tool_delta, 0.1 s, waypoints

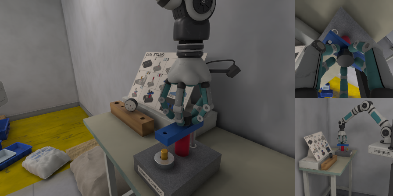R 96 173 361, -1 100 0, -92 -1 -39, 48, tips 0 -28 146, 28 -9 146, 20 28 146, -20 28 146, -28 -8 147. Camera 342, -1 32 95, 100 2 0

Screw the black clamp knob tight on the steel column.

R500500500500500496502t500497500i502500500m500500500r500500501l499498500
